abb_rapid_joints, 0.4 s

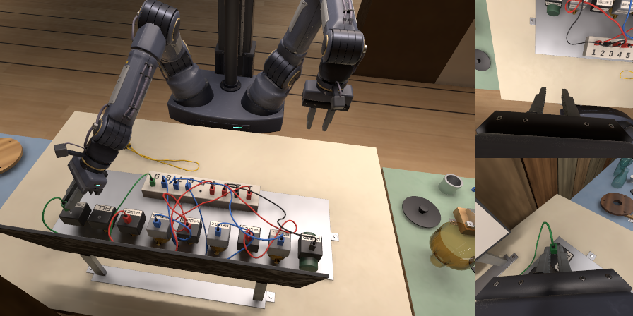R joints -31 53 -48 79 -34 29 73, 672 -313 114, 51 -51 -69, -70 -71 0, 13. L joints -33 9 -37 88 -14 84 -3, 416 300 249, -1 -1 -100, 0 -100 1, 31. Torso joints 476. Base. Camera 1043 158 797, -65 -7 -75, -14 99 3
T_ROB_R: MoveAbsJ [-30.8,52.9,-48.2,79.1,-33.6,28.6,72.8], vmax, fine, tool0;
T_ROB_R: g_MoveTo 12.8;
T_ROB_L: MoveAbsJ [-32.6,9.4,-37.2,88.1,-13.8,83.6,-2.9], vmax, fine, tool0;
T_ROB_L: g_MoveTo 30.8;
Set_torso [476.3];
Set_base [0.0,0.0,0.0];

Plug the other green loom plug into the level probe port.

T_ROB_R: MoveAbsJ [-31.4,54.5,-49.7,80.3,-34.1,26.3,74.9], vmax, fine, tool0;
T_ROB_R: g_MoveTo 0.0;
Set_base [0.0,0.1,0.0];
